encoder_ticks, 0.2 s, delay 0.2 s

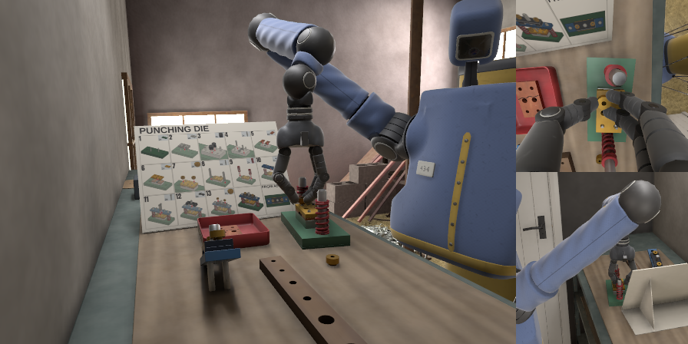R joints 137 28 -113 126 -66 33 27, 565 -66 94, 0 0 -100, -94 34 0, 8, tips 0 -17 176, 15 16 177, -15 13 177. Torso joints 457. Camera 1019 638 281, -43 -89 -15, -90 44 -3
3605,2370,759,3487,1300,2422,2353,8,0,-17,176,15,16,177,-15,13,177,457

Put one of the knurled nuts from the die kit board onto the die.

3588,2380,782,3489,1279,2417,2734,0,0,12,161,15,-7,167,-15,-8,167,456
